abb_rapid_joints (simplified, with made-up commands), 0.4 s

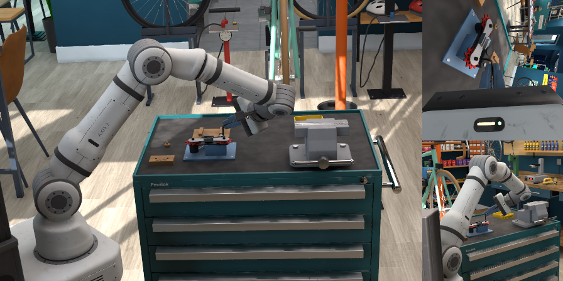R joints 25 36 84 49 97 -41, 590 -59 99, -9 86 -50, -5 50 87, 3. Torso joints 454. Base. Camera -640 -1465 856, 58 71 -40, 75 -66 -6
MoveAbsJ [24.6,36.2,84.1,48.8,97.4,-41.5], v10, fine, tool0;
g_MoveTo 3.3;
Set_torso [454.4];
Set_base [0.0,0.0,0.0];

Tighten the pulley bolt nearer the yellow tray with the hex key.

MoveAbsJ [24.6,36.8,84.7,49.0,96.4,-42.1], v30, fine, tool0;
g_MoveTo 0.0;
Set_base [0.3,0.0,0.0];
